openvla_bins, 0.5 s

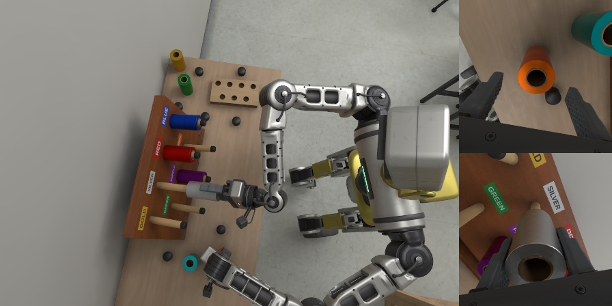R -67 117 929, -94 -7 34, -27 -46 -84, 51. L -31 360 1037, 1 24 97, -81 -57 15, 78. Base. Camera 1228, 0 -23 -97

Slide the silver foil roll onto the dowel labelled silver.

71 124 149 128 128 128 107 128 131 145 128 128 128 180 128 128 128
